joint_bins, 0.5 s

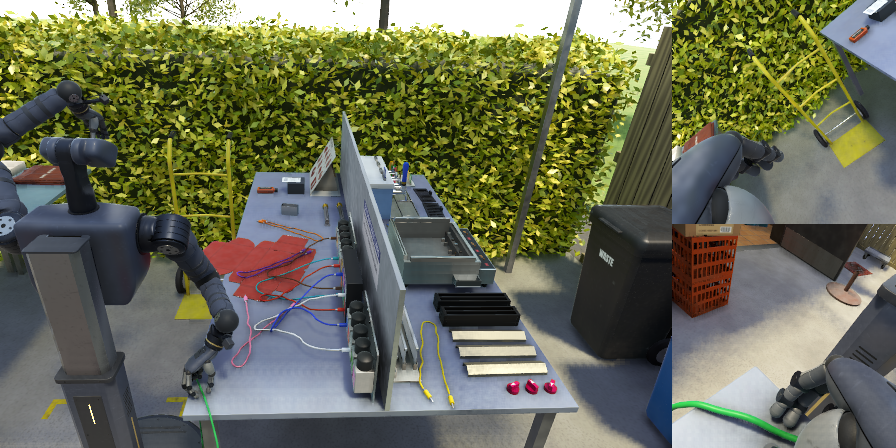R joints 35 6 147 129 -60 -85 93, -143 -321 17, -26 -11 -96, -38 93 0, 21, tips 15 29 124, 23 65 125, 6 65 125, -10 40 66, -22 39 59. L joints 129 33 -82 85 91 -99 52, 530 143 589, 0 0 -100, -100 0 0, 96, tips 15 12 123, 21 -106 124, 4 -106 125, -13 -107 122, -28 -104 102. Torso joints 760. Base. Camera -1118 -630 1081, 89 -7 -45, -6 -100 4

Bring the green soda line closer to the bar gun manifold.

128 128 128 128 128 128 128 11 128 134 128 128 122 128 128 122 128 128 128 128 128 128 128 128 128 128 128 128 128 128 255 128 128 128 128 128 128 128 128 128 128 128 128 128 128 128 128 128 128 128
